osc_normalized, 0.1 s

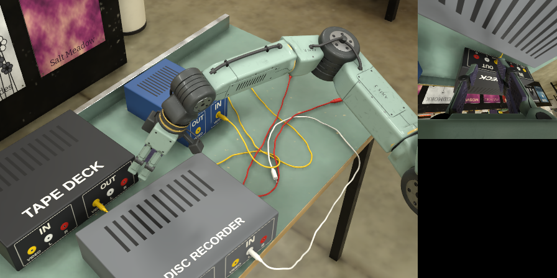R 824 168 157, 45 16 -88, -17 98 9, 40. Base. Camera 322 845 1038, 32 -64 -70, -90 -44 -1

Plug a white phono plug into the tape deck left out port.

[-0.062, -0.047, 0.015, -0.067, -0.040, 0.077, 0.34, 0.000, 0.000, 0.000]
